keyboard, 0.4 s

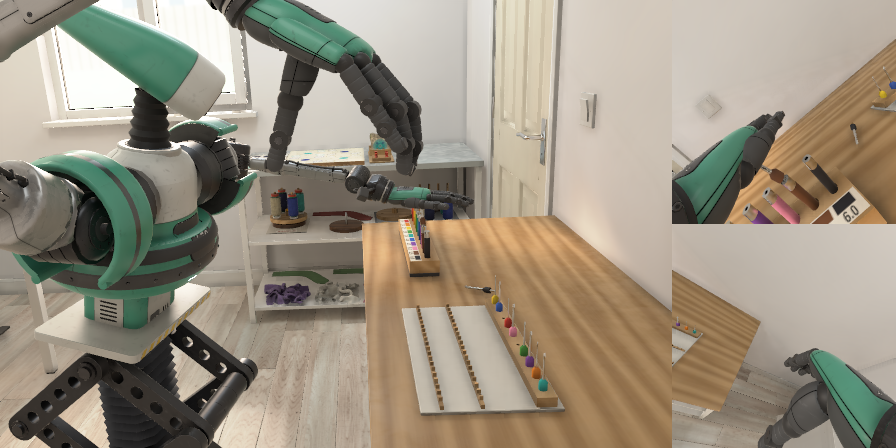R -2 88 507, 0 100 0, 97 0 -23, 96, tips 15 -12 123, 21 106 124, 4 106 125, -13 107 122, -28 104 102. L 215 422 1369, 47 88 -11, -86 48 19, 29, tips 56 -104 74, 27 -143 97, 4 -153 102, -17 -145 97, -40 -123 85. Base. Camera 522, -1 28 96, 100 5 0

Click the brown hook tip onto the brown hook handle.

L> d3 s8 x1
